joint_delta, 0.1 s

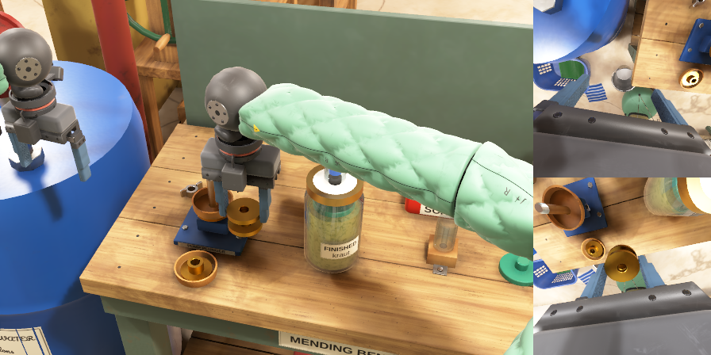R joints 113 19 -98 95 -68 88 -112, 729 91 986, 0 0 -100, 11 -99 0, 56. L joints 122 65 -106 105 106 -99 39, 714 435 999, 0 0 -100, 0 -100 0, 110. Torso joints 449. Camera 34 -240 1687, 71 30 -64, 36 -93 -3

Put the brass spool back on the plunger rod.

R508458508427513522474490 L500500500499500500499500
